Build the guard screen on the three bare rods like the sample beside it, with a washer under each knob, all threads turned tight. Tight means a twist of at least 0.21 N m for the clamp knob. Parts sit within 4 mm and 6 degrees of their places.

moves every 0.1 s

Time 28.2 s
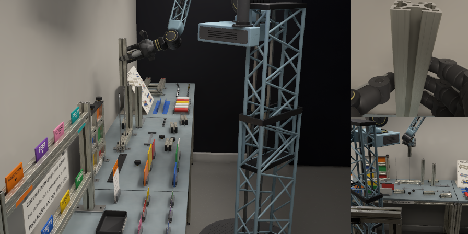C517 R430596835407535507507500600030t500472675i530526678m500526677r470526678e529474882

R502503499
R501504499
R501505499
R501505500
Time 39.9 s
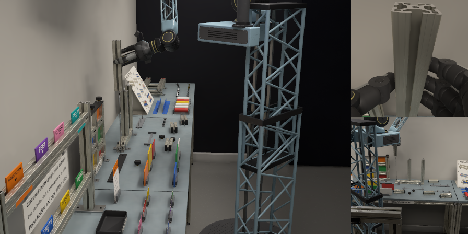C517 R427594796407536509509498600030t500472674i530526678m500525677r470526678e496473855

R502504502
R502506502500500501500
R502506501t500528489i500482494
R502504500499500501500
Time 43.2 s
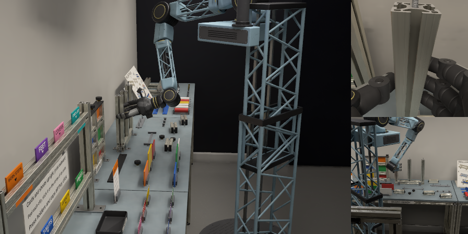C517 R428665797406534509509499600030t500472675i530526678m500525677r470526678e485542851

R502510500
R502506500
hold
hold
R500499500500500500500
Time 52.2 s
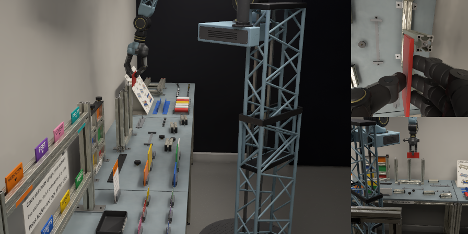C517 R441620844481598501402481506002t500485676i530509679m500510677r470509678e499446834

hold
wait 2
R499500501
R494500505500500499500
R487500511500500498500
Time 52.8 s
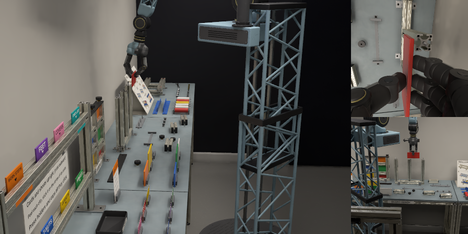C517 R440620845481598501402481506002t500485676i530509679m500510677r470509678e499447834

R478502518500500498500
R473504521500500498500m500497499r500493497
R478509515
R486513506
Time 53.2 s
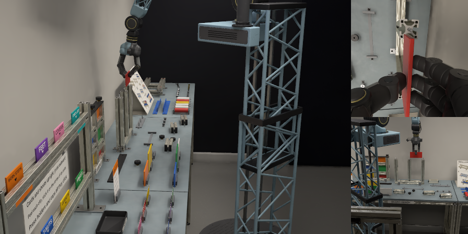C517 R430622852484599501401484506002t500485676i530509679m500510678r470509678e497453838

R494513500
R499511499
R501510500
R501509500
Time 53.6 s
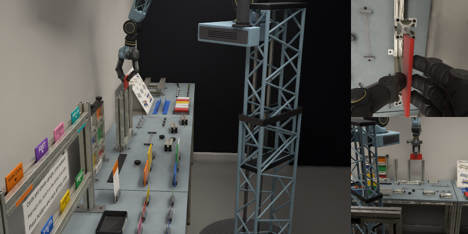C517 R429628852484599501401484506002t500485676i530509679m500510678r470509678e494458839

R500508500
R500507500
R500504500
hold
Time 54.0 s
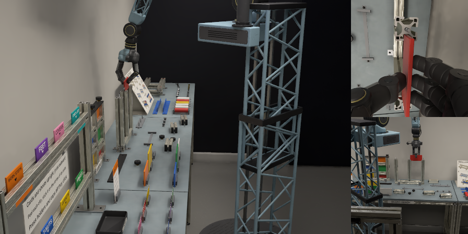C517 R429631852484599501401484506002t500485676i530509679m500510678r470509678e492460839

hold
R501509500500500501500
R501519500500500502500
R501530501500500504500
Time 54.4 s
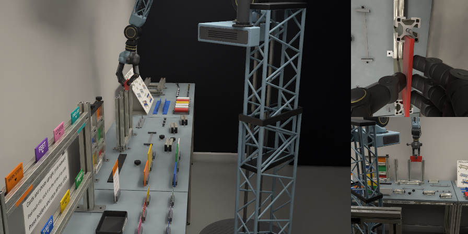C517 R429635852483598501402483506002t500485676i530509679m500510678r470509678e491463840

R501536501500500505500
R502541500500500506500
R501542500501500506500
R501542499
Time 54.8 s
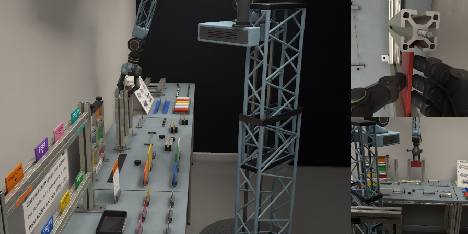C517 R429651853475597502403475506002t500485676i530509679m500510678r470509678e487476844

R501541499500500502500
R500541500
R501541501i500493497r500492496
R500541500
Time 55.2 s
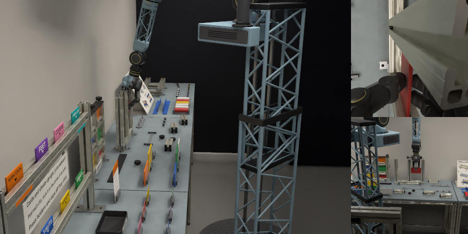C517 R429669853474597501404474506002t500485676i530509679m500510678r470509678e482492846

R500541499
R501540500
R501536500
R501528500
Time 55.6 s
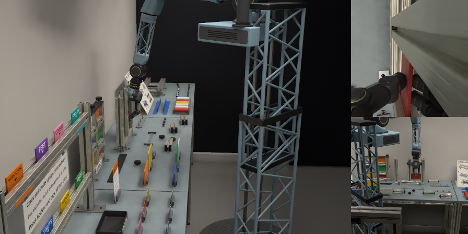C517 R429686853474597501404474506002t500485676i530509679m500510678r470509678e480509846

R500519499
R500513500
R500510500t500509497i500495498m500497499r500494498
R500506500t500503499i500498499m500499499r500498499
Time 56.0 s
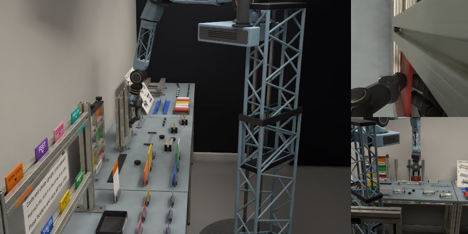C517 R429693853474597501404474506002t500485676i530509679m500510678r470509678e479515846

Rt500499500i500501500m500501500r500501500
hold
Rt500499500i500501500m500501500
Rt500499500m500501500r500501500
Rt500497500i500503500m500503500r500503500
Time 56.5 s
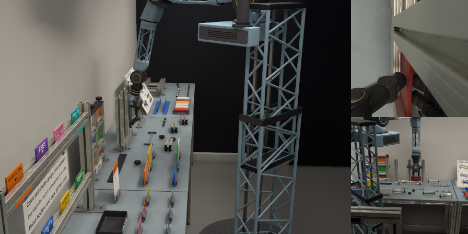C517 R429694852474596502404474506005t500483676i530511679m500512678r470511678e479516846

R500500500t500493500i500507500m500506500r500508500
Rt500494500i500507499m500506500r500507500
Rt500498500
hold
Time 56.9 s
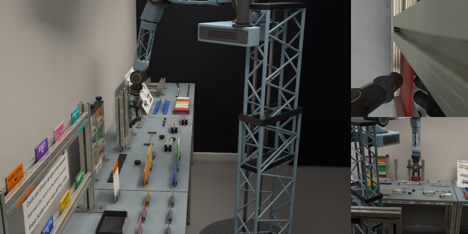C517 R429694852474596502404474506017t500478676i530518678m500518678r470518678e479516846

hold
Rt500501500
hold
hold
R500489500
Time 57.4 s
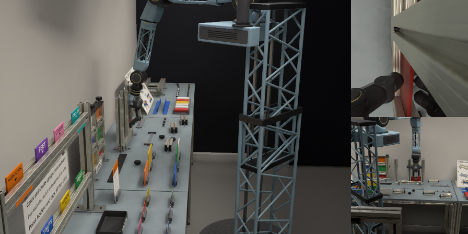C517 R429693852474597502404474506016t500479676i530519678m500518678r470519678e479516846

R504479500
R520473499
R541476496
R554482493
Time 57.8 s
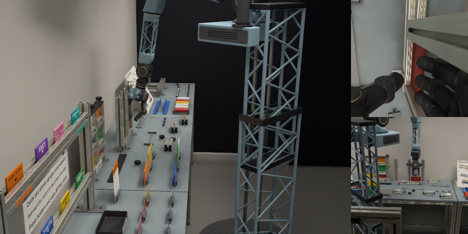C517 R440683851473596502404473506016t500479676i530519678m500518678r470519678e480504847

R560490488t500499500i500501500m500502500r500501500
R557499476500500501500t500495500i500505500m500505500r500505500
R551506463t500492500i500508500m500508500r500508500
R545511454500501501500t500489500i500510500m500510500r500510500
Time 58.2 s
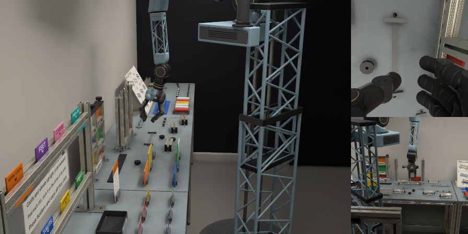C517 R464683840472596502404472506027t500474676i530524678m500524678r470525678e480500845

R541513450t500488500i500511500m500511500r500511500
R539514449t500489500i500511500m500511500r500510500e479524467
R538514450500500501500r500507500e481529468
R538514450i500504500
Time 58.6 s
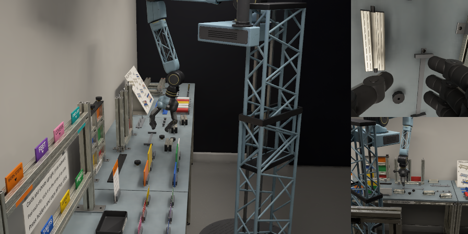C517 R481689818471596502405470507050t500462676i530536678m500536678r470535678e472510832

R536513453500501501500
R528510464
R519507476500500501500
R509504489
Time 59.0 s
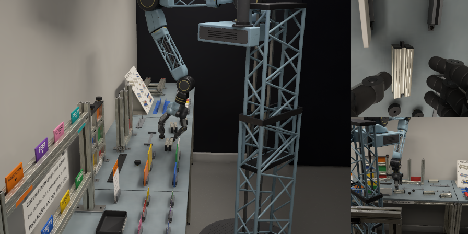C517 R491692805469595503405469507052t500461676i530536678m500537678r470536678e468521823

R503501497
hold
R500500500
hold
hold
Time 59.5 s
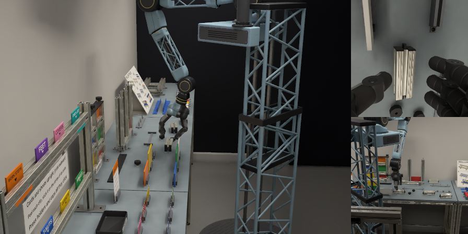C517 R492693804469595503405469507052t500461676i530536678m500537678r470536678e467522823

R498507506
R497515512
R497522512
R499525508
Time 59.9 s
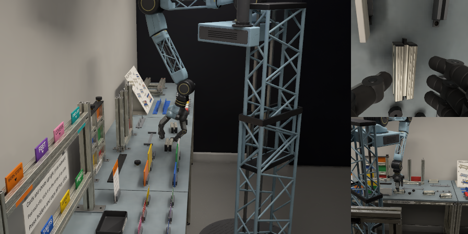C517 R491698808469595503405469507052t500461676i530536678m500537678r470536678e469527825

R499524504
R500520501t500503500i500498500m500498500r500498500
R500511500t500506500i500494500m500495500r500494500
Rt500509500i500491500m500491500r500491500
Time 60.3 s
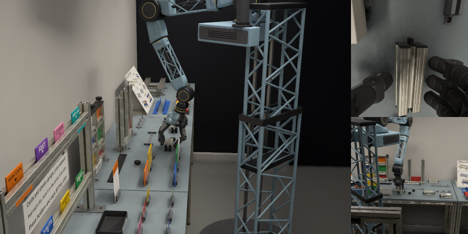C517 R490707809469595502405469507048t500464676i530534678m500535678r470534678e470535826

Rt500511500i500489500m500489500r500489500
R500500500t500506500i500494500m500495500r500494500
Rt500502499i500499499m500500499r500499499
Rt500513495i500494497m500495498r500494497
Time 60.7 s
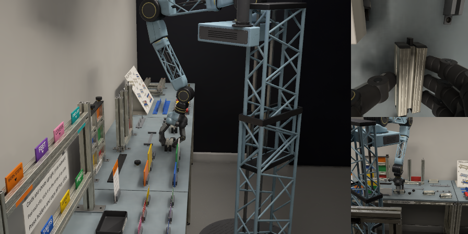C517 R490706809469595503405469507037t500469677i530529679m500529678r470528679e470535826

Rt500525491i500488496m500488497r500487496
R500499500t500532486i500483495m500484495r500483495
R499491500
R498479501i500483495m500484495r500483495
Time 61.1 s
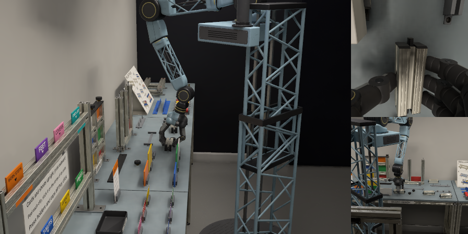C517 R490705809469595503405469507032t500472675i530527677m500527677r470527678e470533826

R492464506
R485454512
R477451518500500499500
R471451523
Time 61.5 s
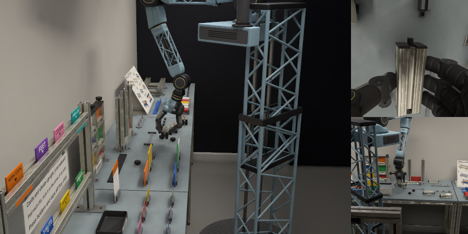C517 R484688814470595503405469507032t500472675i530527677m500527677r470527678e470513828

R468452525
R468452525500499499500
R468452524
R468452524
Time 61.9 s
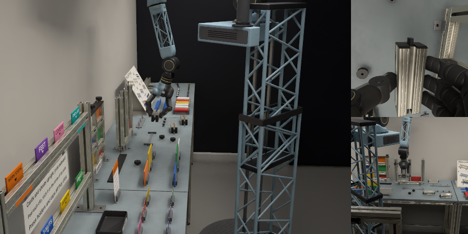C517 R471667824471596502405471506032t500472675i530527677m500527677r470527678e476487831

R468452525499500499500
R468452525
R468452525
R469453524
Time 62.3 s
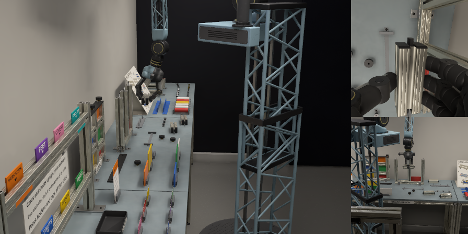C517 R457647834472596502404472506032t500472675i530527677m500527677r470527678e486465834

R469454524500499499500
R472457523
R478466518
R485478511
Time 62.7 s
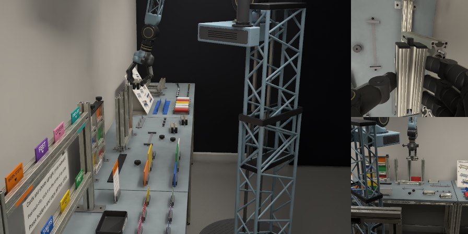C517 R445629843473596501404473506032t500472675i530527677m500527677r470527678e497452837

R493490505
hold
R500499500
hold
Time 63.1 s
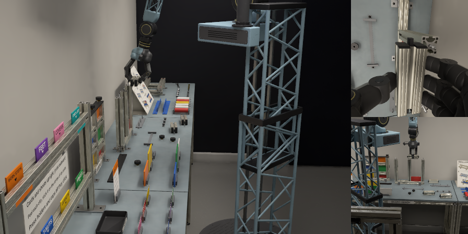C517 R443627844473596501404473506032t500472675i530527677m500527677r470527678e498451838

R500499501
R494500505
R487500511
R477501519501500500500
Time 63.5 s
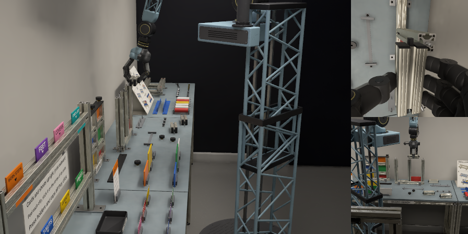C517 R440627846473596501404473506032t500472675i530527677m500527677r470527678e498452839

R471503522
R475508515
R484512507
R493513501
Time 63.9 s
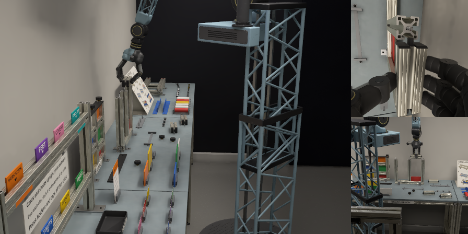C517 R430630853473596502404473505032t500472675i530527677m500527677r470527678e496458842

R498511500
R501510499
R501509500
R500508500
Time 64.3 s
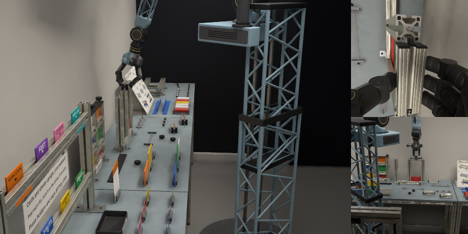C517 R430635853473596502404473505032t500472675i530527677m500527677r470527678e493462843

R500507500
hold
R501501500
hold
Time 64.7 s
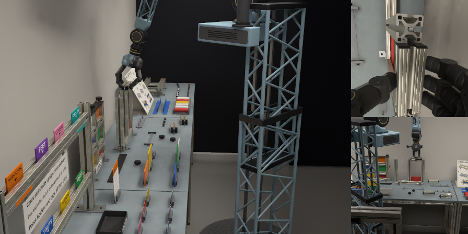C517 R430637853473596502404472505032t500472675i530527677m500527677r470527678e492464843

hold
R500509500
R500521500
R500533500
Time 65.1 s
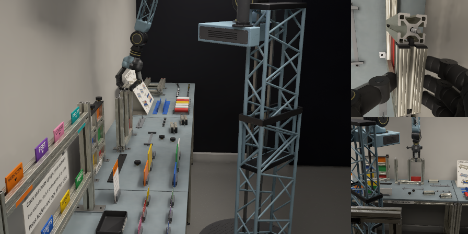C517 R430641853473596502404472505032t500472675i530527677m500527677r470527678e491467843

R501540500
R501543500
R501544500
R500544500
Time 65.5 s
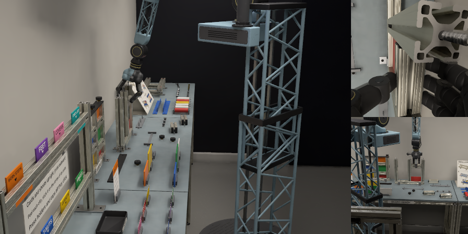C517 R430659853473596502404473505032t500472675i530527677m500527677r470527678e485483845

R501544500
R501543500
R501540500
R501532500
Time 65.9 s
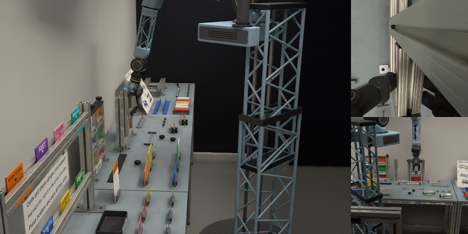C517 R430678853473596502404473505032t500472675i530527677m500527677r470527678e481501846

R501522499
R500515500
R501512500t500523492i500487497m500488497r500487497
R500507500t500508498i500496499m500496499r500496499
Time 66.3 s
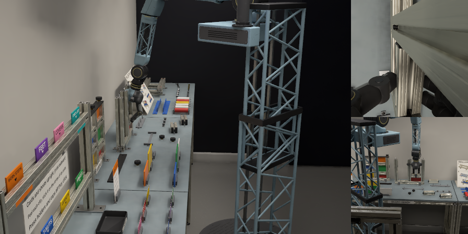C517 R430686853473596502404473505032t500472675i530527678m500527677r470527678e480508846

Rt500499500i500501500m500501500r500501500
hold
hold
Rt500500499i500501500m500501500r500501500
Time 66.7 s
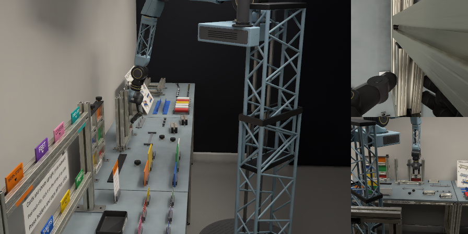C517 R430687853473596502404472505036t500469676i530529678m500529678r470529678e480509846

Rt500498500i500503500m500503500r500503500
Rt500493500i500507500m500507500r500507500
Rt500491500i500507500m500507500r500507500
Rt500494500
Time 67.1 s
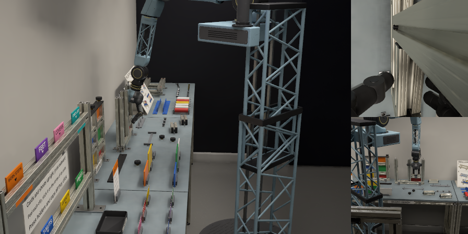C517 R430687853473596502404472505049t500463676i530536678m500535678r470535678e479509846

Ri500502500m500502500r500502500
hold
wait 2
R501490500
R503479500
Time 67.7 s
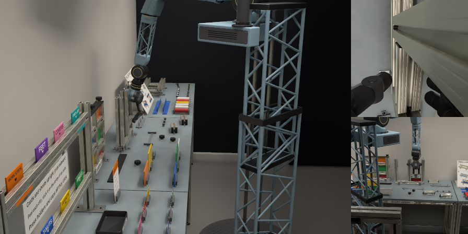C517 R430684853472596502404472505052t500461676i530537678m500536678r470536678e480508846

R514470499
R530468498
R546474497
R557484496t500501500i500498500m500499500r500498500
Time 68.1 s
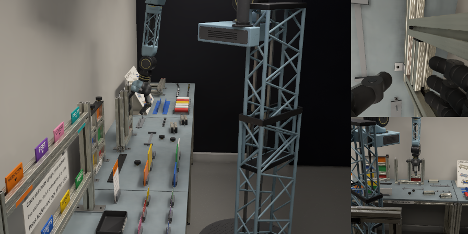C517 R445672852472596503404472505052t500461676i530536678m500536678r470536678e483493847

R561492490t500505500i500495500m500495500r500495500
R556496481t500508500i500492500m500492500r500491500
R540500464t500511500i500490500m500489500r500489500
R523504447t500511500i500489500m500489500r500489500
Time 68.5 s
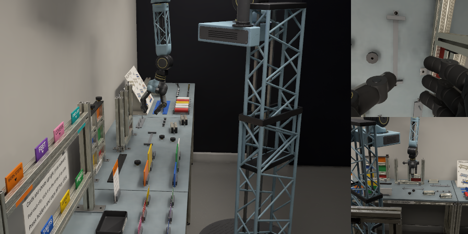C517 R465671841472596502404472505034t500470676i530527678m500527678r470527678e484489846

R511506437t500510500i500494500m500490500r500495500
R506506436t500504500i500495500m500495500r500495500
R503505436i500500501m500501500r500499500
R502504437t500506498i500496499m500497499r500495499
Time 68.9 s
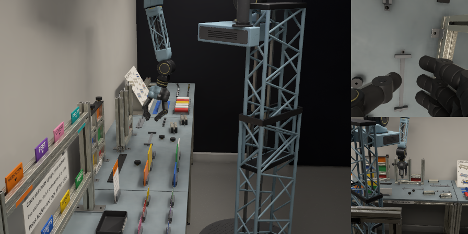C517 R468673814472596502404472505022t500476676i530523678m500522678r470521678e471492825

R502505436t500501500i500498500m500499500r500498500
R501505436499500500500t500503499i500497499r500498499
R502505436t500509497i500494498m500495499r500495498
R501504437t500499500i500499500m500500501r500500501
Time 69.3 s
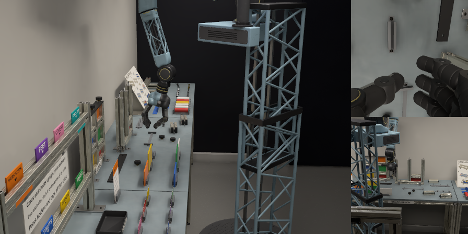C517 R469675787472596502404472506013t500482674i530518677m500518677r470517677e464496801

R501504436t500504499i500497500m500497499r500497500
R501504435t500496502i500502501m500502500r500503501
R501504436m500501500
R500503437
